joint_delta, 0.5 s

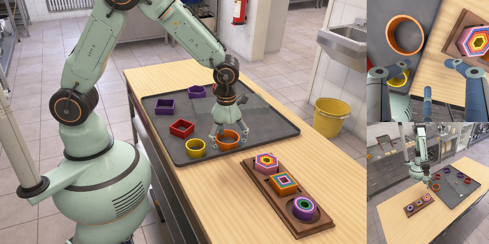R joints 139 31 111 9 42 68, -377 -322 92, -4 -5 -100, -83 55 1, 77, tips 0 -47 147, 40 23 146, -41 23 146. Torso joints 272. Base. Camera -838 340 705, 58 -59 -56, -72 -70 -1

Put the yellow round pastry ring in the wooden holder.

R452403703547369537501t500500500i500500500m500500500 B500500500
